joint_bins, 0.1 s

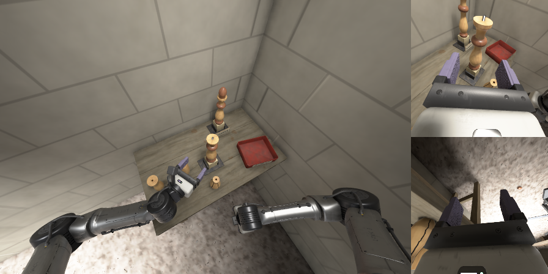R joints 44 45 -102 130 36 -80 -4, 234 -162 752, 0 0 -100, -99 -14 0, 75. L joints 35 39 -74 134 -22 -51 -113, 418 26 976, 79 -59 -18, -60 -80 0, 73. Torso joints 357. Base. Head -4 58. Camera 229 -5 1492, 53 -4 -85, -7 -100 0

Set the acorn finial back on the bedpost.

110 127 132 117 113 135 157 203 128 128 128 128 128 128 128 199 128 128 128 128 128 128
